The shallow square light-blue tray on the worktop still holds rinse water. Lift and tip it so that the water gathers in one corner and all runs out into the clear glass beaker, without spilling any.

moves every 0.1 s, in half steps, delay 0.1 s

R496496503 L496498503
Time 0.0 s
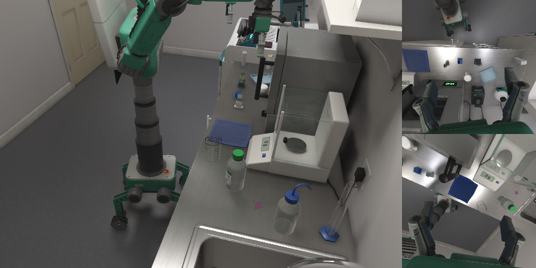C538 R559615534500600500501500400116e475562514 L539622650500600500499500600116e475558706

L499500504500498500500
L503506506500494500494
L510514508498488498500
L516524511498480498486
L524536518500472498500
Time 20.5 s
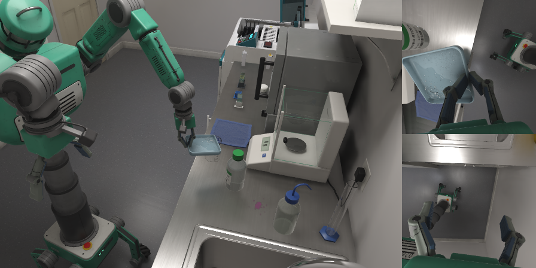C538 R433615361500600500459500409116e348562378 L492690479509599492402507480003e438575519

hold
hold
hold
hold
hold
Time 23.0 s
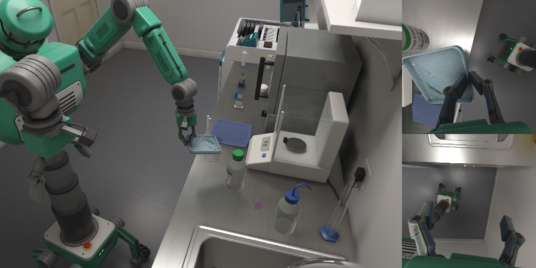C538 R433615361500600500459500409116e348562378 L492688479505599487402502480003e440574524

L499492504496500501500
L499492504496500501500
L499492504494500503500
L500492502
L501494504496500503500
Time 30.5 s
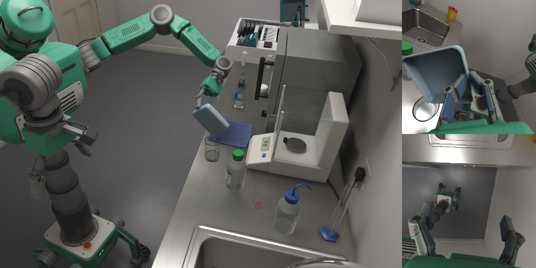C538 R433615361500600500459500409116e348562378 L503658496459542419421439508003e460601585

L479474463529502480500
L480478457529502480500
L481478453529504478500
L482486446529506478500
L483494442529508478500
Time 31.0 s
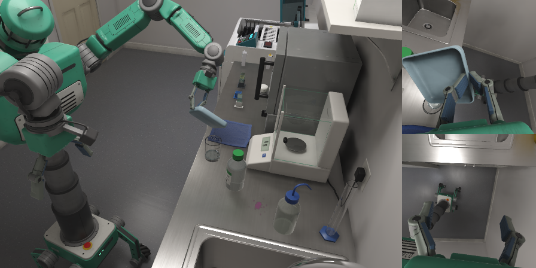C538 R433615361500600500459500409116e349562378 L498652485469569435411455495003e453583571

L485506440529510478500
L487514439527510479500
L489520439525510479500e488494405
L489524439524510477500e486500403
L491528441524510477500
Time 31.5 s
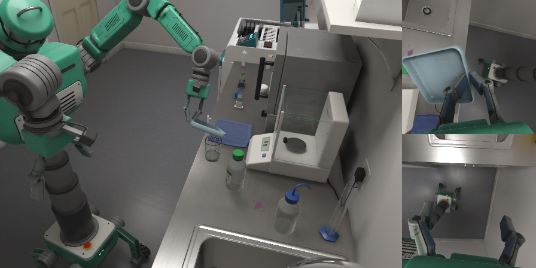C538 R433615361500600500459500409116e349562378 L495655468480589459403476494003e448575546

L491530441524510475500
L493530440524512475500
L495528442524512475500
L497528442522512476500
L499530441520514478500
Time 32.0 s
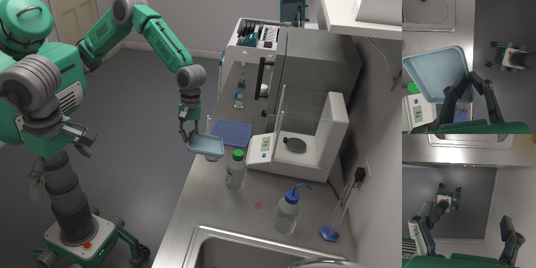C538 R433615361500600500459500409116e348562378 L494664451498598482400498502003e440577518

L503534449519514480500
L502542455513512483500e495554438
L500552469506508487500e512550465
L501564484502506491500e518550478
L501574494e519552480
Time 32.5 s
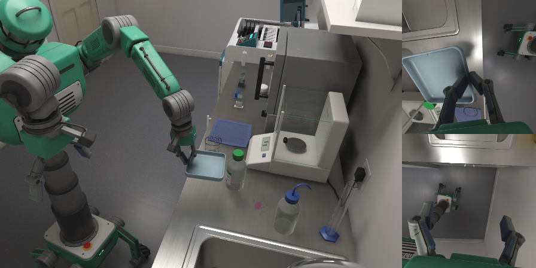C538 R432615360500600500459500409116e349562378 L494675437514599497402514514003e436588500

L500578500
L499580504
L499582504
L499582504
L497580505
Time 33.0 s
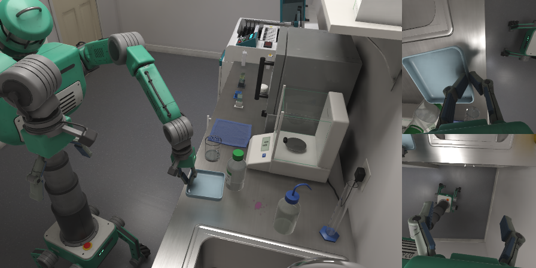C538 R433615361500600500459500409116e349562378 L494701435515599497402515515003e441604494

L499570504
L498560502
L499544504
L497528505
L499514504
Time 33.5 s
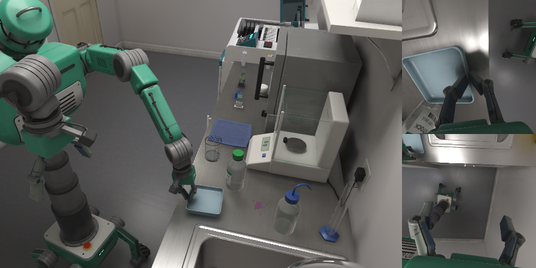C538 R433615361500600500459500409116e348562378 L494717436515599497402515515003e442613492

L498506502
hold
hold
hold
hold
